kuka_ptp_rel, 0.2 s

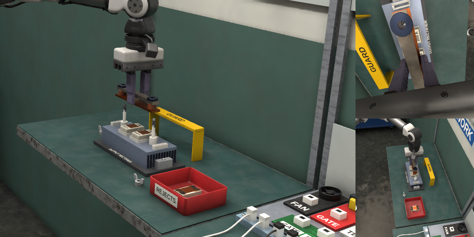R joints -45 106 93 97 74 86 35, 762 -35 928, -1 0 -100, -100 -8 1, 23. Torso joints 591. Camera 132 -1244 1310, 50 81 -30, 86 -51 5

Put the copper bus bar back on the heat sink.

PTP_REL {A1 0.46, A2 -0.98, A3 1.04, A4 -0.46, A5 1.05, A6 -0.80, A7 0.18}
GRIP(0.0)
